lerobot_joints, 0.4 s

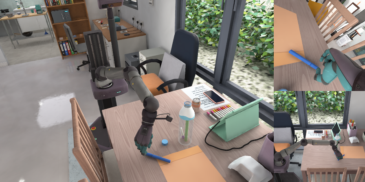R joints -26 74 -58 32 27 63 52, 805 75 33, 0 0 -100, 71 -71 0, 13, tips 17 27 106, 17 67 107, 6 44 74, -10 40 66, -21 39 60. Torso joints 481. Camera 1396 -120 780, -82 24 -53, 33 94 -8
{"j1.pos": -26.2, "j2.pos": 73.8, "j3.pos": -58.3, "j4.pos": 32.3, "j5.pos": 26.7, "j6.pos": 62.6, "j7.pos": 51.8, "grip.pos": 13, "thumb_x.pos": 16.9, "thumb_y.pos": 27.5, "thumb_z.pos": 106.2, "index_x.pos": 17.5, "index_y.pos": 67.1, "index_z.pos": 107.3, "middle_x.pos": 5.8, "middle_y.pos": 43.6, "middle_z.pos": 74.3, "ring_x.pos": -9.8, "ring_y.pos": 39.8, "ring_z.pos": 66.0, "little_x.pos": -21.1, "little_y.pos": 39.1, "little_z.pos": 59.6, "t1.pos": 481.4}

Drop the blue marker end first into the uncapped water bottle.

{"j1.pos": -26.7, "j2.pos": 75.9, "j3.pos": -57.6, "j4.pos": 34.0, "j5.pos": 26.7, "j6.pos": 59.4, "j7.pos": 52.7, "grip.pos": 9, "thumb_x.pos": 16.9, "thumb_y.pos": 32.5, "thumb_z.pos": 106.2, "index_x.pos": 17.5, "index_y.pos": 63.1, "index_z.pos": 107.3, "middle_x.pos": 5.7, "middle_y.pos": 43.6, "middle_z.pos": 74.3, "ring_x.pos": -9.8, "ring_y.pos": 39.7, "ring_z.pos": 65.9, "little_x.pos": -20.9, "little_y.pos": 39.1, "little_z.pos": 59.6, "t1.pos": 481.4}
